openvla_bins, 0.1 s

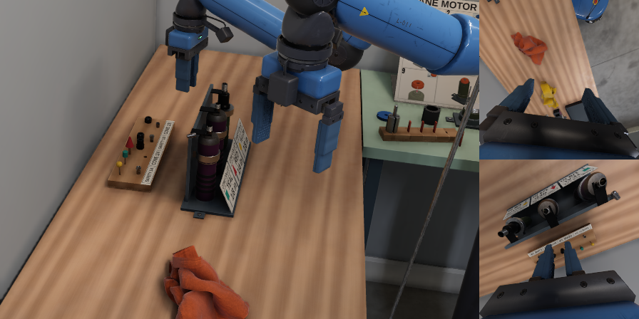R -113 -163 1613, -9 87 49, -37 43 -82, 23. L 69 -17 1021, -8 86 50, 75 38 -54, 94. Base. Camera 881, 8 -86 -50

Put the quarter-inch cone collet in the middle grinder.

121 123 144 129 136 132 63 128 128 128 128 128 128 255 128 128 128
